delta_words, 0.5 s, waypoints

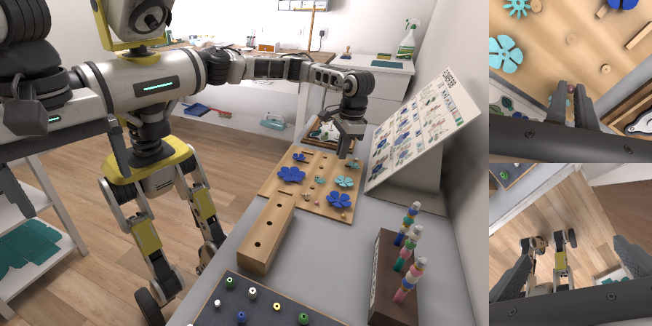R -227 220 272, 0 100 0, -73 0 -68, 110. L 294 405 657, 0 100 0, -2 0 100, 11. Base. Camera 457, 0 56 83, 100 0 0

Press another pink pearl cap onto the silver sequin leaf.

L right 17 up 17 away 57 ccw 21 close 11
